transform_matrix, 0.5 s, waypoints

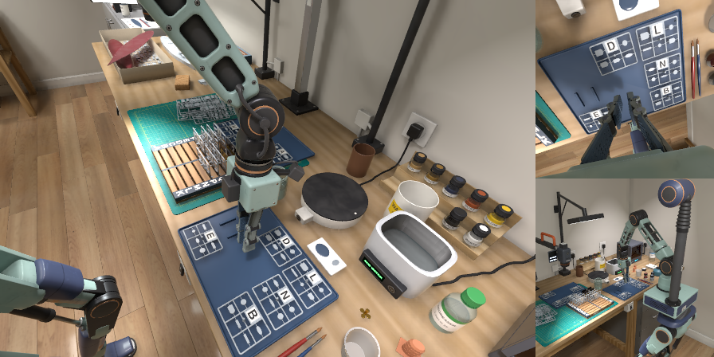R 487 -144 864, -11 -8 -99, -5 -100 9, 14. Base. Camera 334 -426 1338, 42 60 -68, 85 -52 6
matrix: 0.993 -0.046 -0.111 0.487 -0.055 -0.995 -0.080 -0.144 -0.107 0.086 -0.991 0.864; gripper: 0.014
base: 0.000 0.000 0.000

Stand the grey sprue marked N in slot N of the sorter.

matrix: 0.893 -0.017 -0.450 0.516 -0.019 -1.000 -0.001 -0.261 -0.449 0.009 -0.893 0.857
